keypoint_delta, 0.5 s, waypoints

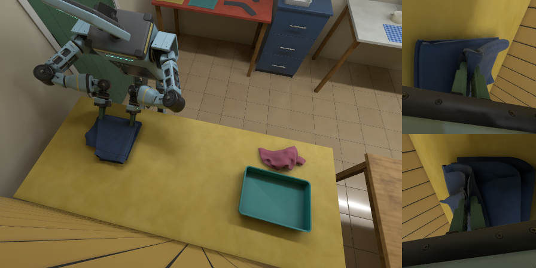R -613 1047 673, -18 62 -76, 15 78 60, 7. L -411 1051 628, -17 63 -76, -15 -78 -61, 9. Base. Camera 1126, 2 88 47, 100 -3 0

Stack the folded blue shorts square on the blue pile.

R507521526500493497498487489 L506520527500494497498488490 B500500500
